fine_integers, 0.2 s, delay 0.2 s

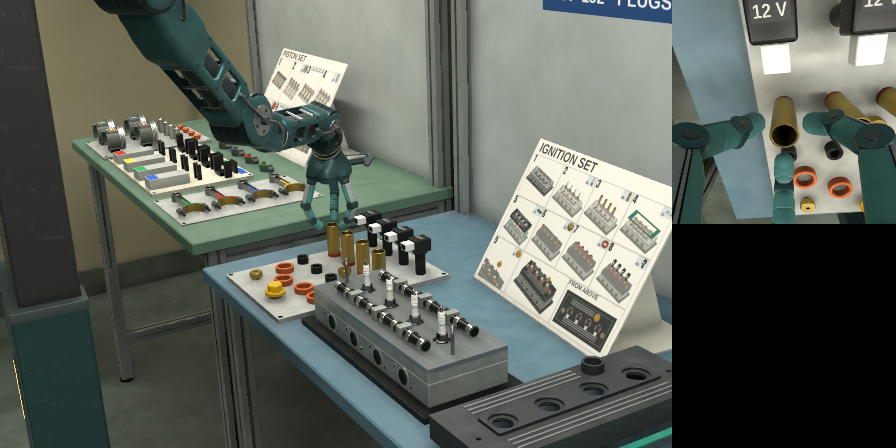R 503 348 78, 0 0 -100, -52 -85 0, 38, tips 0 -27 152, 24 14 152, -24 14 152. Base. Camera -205 -1389 715, 36 87 -33, 92 -40 -6
50298,34824,7753,30225,-8499,13,3835,0,-2744,15219,2371,1369,15229,-2390,1380,15211,0,0,0

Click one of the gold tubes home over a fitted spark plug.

50342,34782,6593,30252,-8509,43,2482,0,-2058,15218,1724,1027,15232,-1743,1037,15214,16,0,-1
